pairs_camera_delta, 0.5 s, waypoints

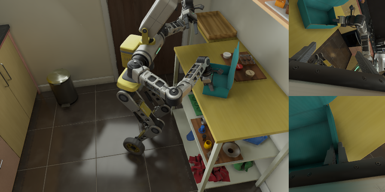R 423 -48 1389, 42 71 56, -30 69 -65, 9. L 316 -440 1472, 9 98 -18, -64 -8 -77, 110. Base. Camera 1043, -4 -70 -72

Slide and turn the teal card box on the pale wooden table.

R: position x=-2 y=+12 z=-10 rotation rx=+0.1 ry=+2.2 rz=+2.3 grip=+25 | L: position x=+0 y=+0 z=+0
